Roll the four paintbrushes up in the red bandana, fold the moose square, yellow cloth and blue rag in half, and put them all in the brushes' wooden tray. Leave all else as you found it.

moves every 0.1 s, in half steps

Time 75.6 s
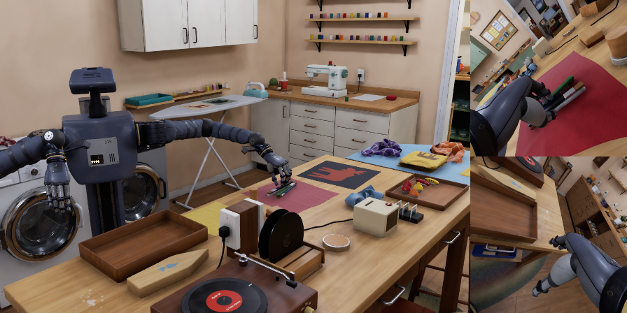C518 R355648591500600500535500406096t515488623i521606624m504606625r487607622l472604602e272631606 L544677705518597481435526571023t515472624i521434625m504434625r487435622l472432609e461633784

hold
Lr500499500
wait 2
L500488500t500504500i500497500m500496500r500497500l500496500
L500474500t500512500i500489500m500488500r500489500l501488500e500500500
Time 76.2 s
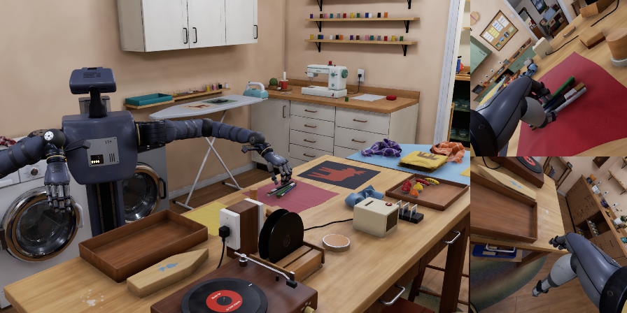C518 R355648591500600500535500406096t515488623i521606624m504606625r487607622l472604602e272631606 L544675705518596481435526571028t515475624i521431625m504432625r487431622l472429609e461633784

L496462502t500512500i500488500m500487500r500489500e498498502
L494452504502502502500t500509500r500491500l500492500e498498502
L484446507504504504500m500497500
L475442509504506504500
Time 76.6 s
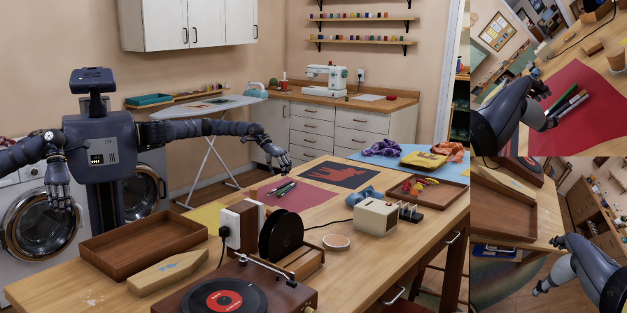C518 R356648591500600500535500406096t515488623i521606624m504606625r487607622l472604602e272631606 L542664706516597483436524573050t515486624i521421625m504421625r487420622l472418609e460632785

L471446512504508504500
L469454510504508504500
L471462508504508504500
L477470509504506504500
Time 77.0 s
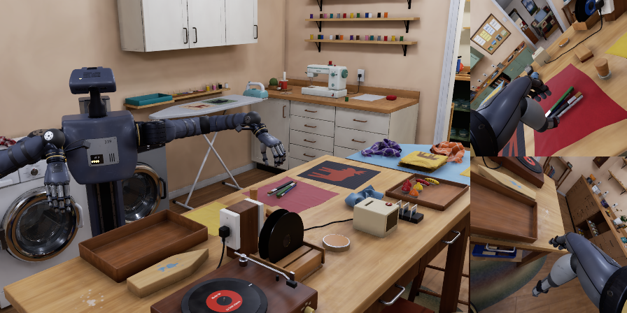C518 R355648591500600500535500406096t515488623i521606624m504606625r487607622l472604602e272631606 L535655709513598485440520577050t515486624i521421625m504421625r487420622l472418609e458630787

L482478507504504504500
L486484505502504504500
L494492504
hold
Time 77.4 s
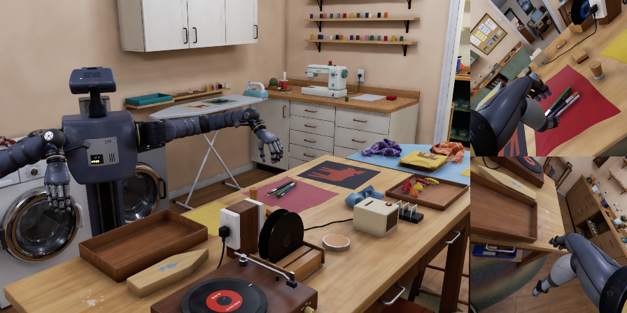C518 R355648591500600500535500406096t515488623i521606624m504606625r487607622l472604602e272631606 L533652710510598486441518579050t515486624i521421625m504421625r487420622l472418609e458629787

hold
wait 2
L500498496
B500500501
R502500500 L500500496 B500500503
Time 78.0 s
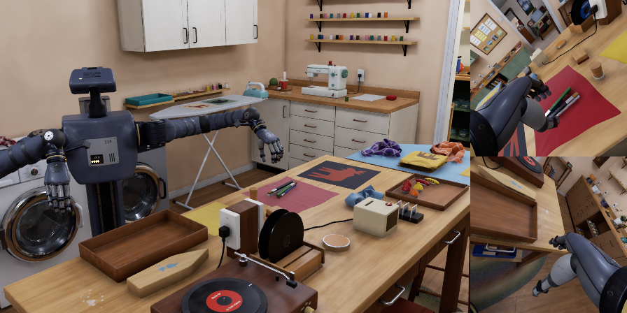C518 R356648591500600500535500406096t515488623i521606624m504606625r487607622l472604602e272631606 L533652709510598486441518579050t515486624i521421625m504421625r487420622l472418609e458629787

R506500500 L498500496 B500500505
R506500500500498500500 L498500494500502500500 B500500506
R504500500 L500500492 B500500507
R504500500 L499500488500502500500 B500500508
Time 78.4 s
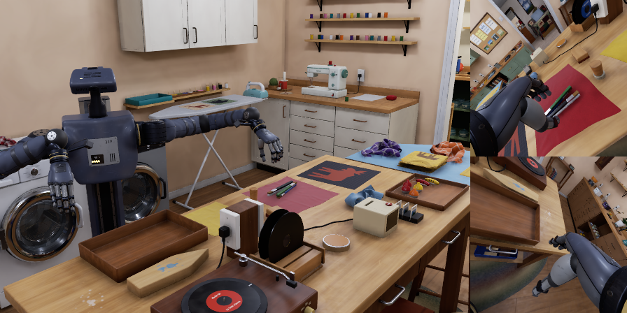C518 R359648592500600500537500407096t515488623i521606624m504606625r487607622l472604602e275631604 L533652711510598486440518578050t515486624i521421625m504421625r487420622l472418609e457629788

R504500500 L499500484500504500500 B500500509
R504500500500498500500 L499500480 B500500510
R504500500 L499500476500504500500 B500500511
R504500500 L497500474 B500500512
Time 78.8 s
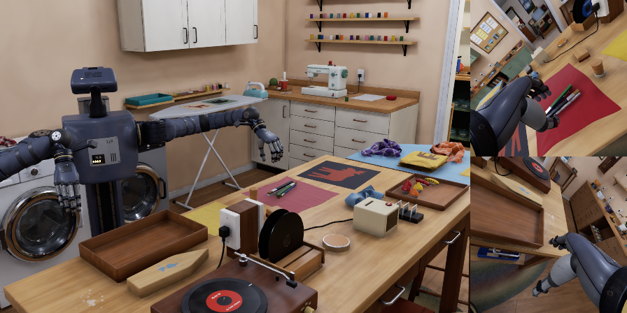C518 R364648592500600500541500409096t515488623i521606624m504606625r487607622l472604602e279631602 L533652712510598486440518578050t515486624i521421625m504421625r487420622l472418609e458628790

R504500500 L498500472500504500500e515500489 B500500512
R504500502 L498500470500506500500e517502487 B500500513
R504498502500498500500 L500498468500506500500e517498487 B500500515
R504498500 L498498466500504500500e517500485 B500500516
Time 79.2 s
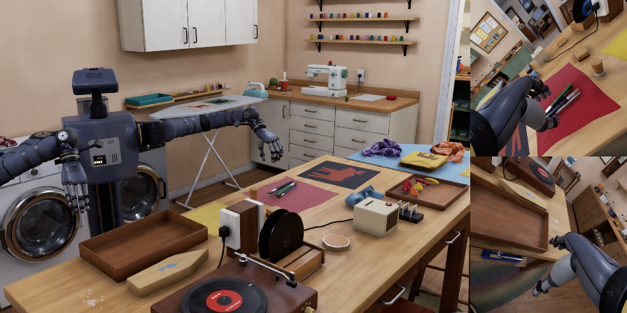C518 R370648593500600500545500411096t515488623i521606624m504606625r487607622l472604602e286631598 L533652713510598486440517578050t515486624i521421625m504421625r487420622l472418609e458628792

R504500500 L498500464500504500500e519500483 B500500517
L498500460500506498500 B500500518
R502502500 L498502458500508500500 B500500518
R504500500 L499500454500508500500 B500500519
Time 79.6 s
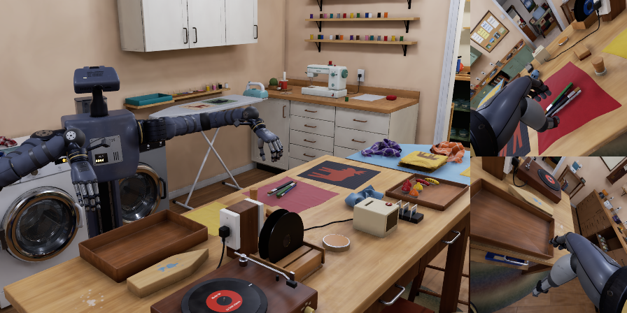C518 R377648595500600500550500414096t515488623i521606624m504606625r487607622l472604602e293630595 L533652714510598486439517578050t515486624i521421625m504421625r487420622l472418609e459627794

R502500500500498500500 L499500452500506500500 B500500520
R502498502 L497500452500508500500 B500500521
R502498502 L497498450500508500500 B500500521
R502500500 L497498448500508500500 B500500521
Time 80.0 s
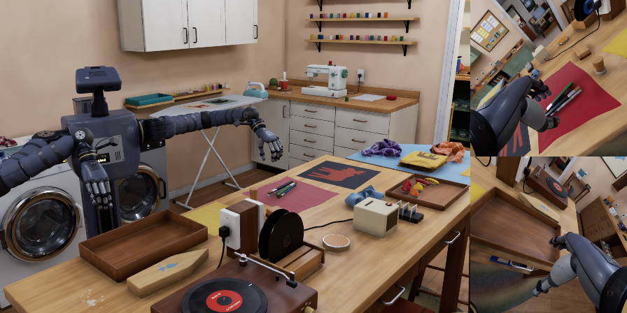C518 R385648597500600500556500417096t515488623i521606624m504606625r487607622l472604602e301630592 L533652715510599486439517577050t515486624i521421625m504421625r487420622l472418609e460625796

R502500500 L497500446500508500500 B500500522
R502500500 L497500446500508500500 B500500523
R502500500 L497500444500510500500 B500500523
R502500502 L497500442498510500500 B500500523
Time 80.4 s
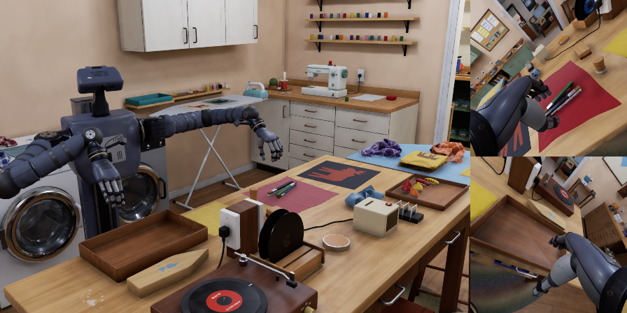C518 R395648600500600500562500422096t515488623i521606624m504606625r487607622l472604602e311630589 L533652716510599487439517577050t515486624i521421625m504421625r487420622l472418609e461624798

L497500440498508500500 B500500524
L497500442500508498500 B500500524
R502500500500498500500 L497498440500510498500 B500500524
L497498438500510500500 B500500524
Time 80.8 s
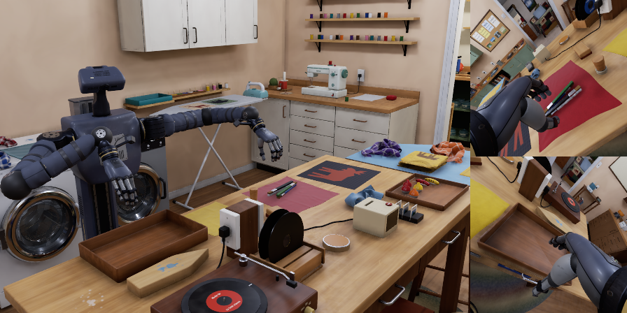C518 R404648604500600500568500427096t515488623i521606624m504606625r487607622l472604602e321630586 L533652716511598486439518577050t515486624i521421625m504421625r487420622l472418609e461622800

L497500438500510500500 B500500524
L497500438500510500500 B500500524
L497500440500510500500 B500500525
L497500440500510500500 B500500525
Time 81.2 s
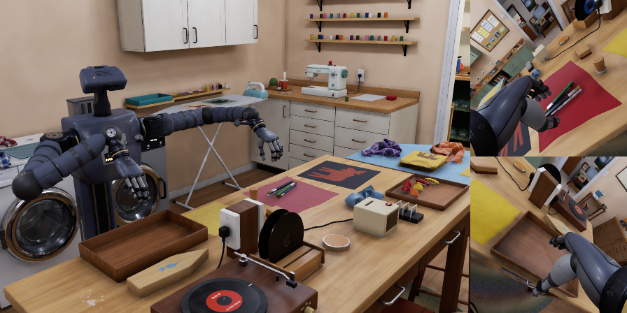C518 R412648608500600500574500433096t515488623i521606624m504606625r487607622l472604602e331631585 L533652716511599487439517577050t515486624i521421625m504421625r487420622l472418609e462621801

L497500438500510500500 B500500524
L497498436498510500500 B500500524
L496498436498510500500 B500500524
L495498438500508500500 B500500524
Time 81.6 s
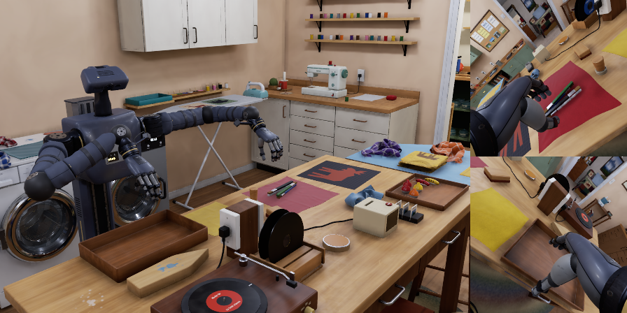C518 R419648613500600500578500438096t515488623i521606624m504606625r487607622l472604602e341631584 L533652716510598486439517577050t515486624i521421625m504421625r487420622l472418609e463620802

R498498500 L497500440500508500500 B500500523
L497500440500510498500 B500500522
R498500498 L497500440500510498500 B500500522
L497500442500510500500 B500500522
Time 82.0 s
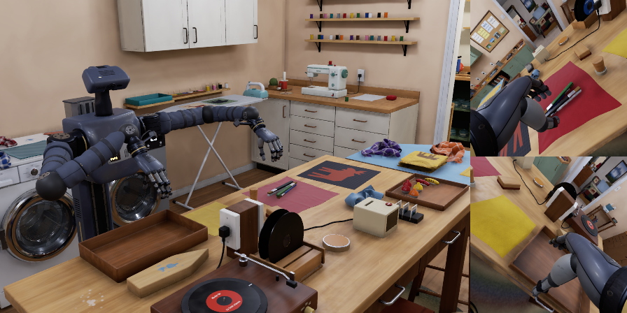C518 R427648618500600500583500444096t515488623i521606624m504606625r487607622l472604602e350630583 L533652715511598486439517577050t515486624i521421625m504421625r487420622l472418609e463620801

R498500500500502500500 L497500444500508500500 B500500521
R498500500 L497500446500508500500e520494467 B500500520
R498500498 L497498446500508500500e518490469 B500500520
L497498448500508500500 B500500520
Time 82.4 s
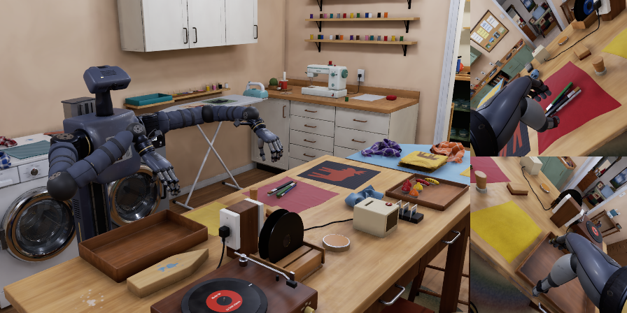C518 R433648624500600500586500449096t515488623i521606624m504606625r487607622l472604602e359631584 L533652714511599487439517577050t515486624i521421625m504421625r487420622l472418609e463619801

R498498498 L499498450500508500500 B500500518
R496498498 L499500450500508500500 B500500517
R496500498 L497500452498508500500 B500500517
R498502498500502500500 L497500454498508500500 B500500516
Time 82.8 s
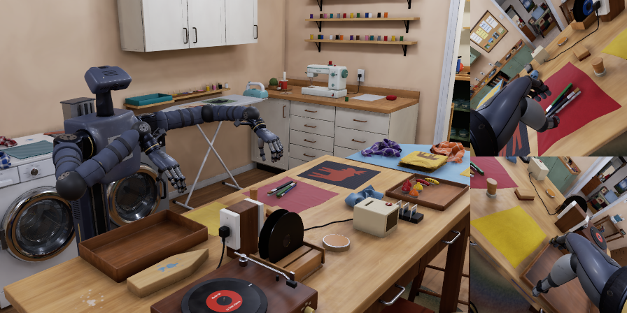C518 R438648628500600500589500454096t515488623i521606624m504606625r487607622l472604602e365631584 L533652713510599486440517578050t515486624i521421625m504421625r487420622l472418609e463618800

R498500498 L498500458500506498500 B500500515
R496500498 L498500460500506498500 B500500514
R496500498 L496498462500506500500 B500500513
R496500498 L496498464500506500500 B500500512
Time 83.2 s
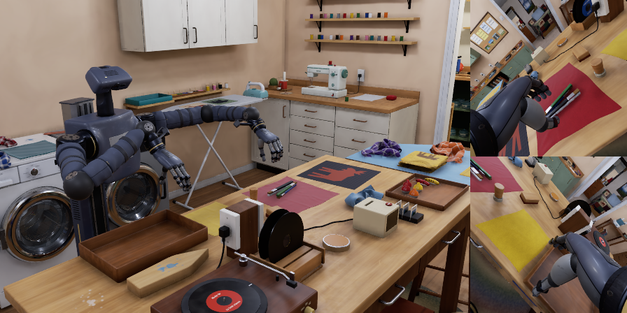C518 R441648631500600500590500457096t515488623i521606624m504606625r487607622l472604602e371631585 L533652712510598486440517578050t515486624i521421625m504421625r487420622l472418609e463618799

R496500496 L498500466500504500500 B500500511
R498500496500502500500 L500500468500504500500e509492478 B500500510
R498500498 L500500472500504500500 B500500509
R496498498 L497498476500504500500 B500500508
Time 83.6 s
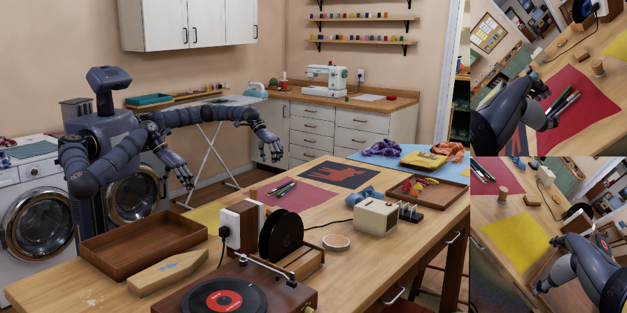C518 R444648634500600500591500459096t515488623i521606624m504606625r487607622l472604602e374631585 L533652711511598486440517578050t515486624i521421625m504421625r487420622l472418609e463617797

R496498498 L497500478500504500500 B500500506
R496500496500502500500 L499500480500504500500 B500500505
R496500496 L499500482 B500500504
R496500496 L499500486500502500500 B500500503
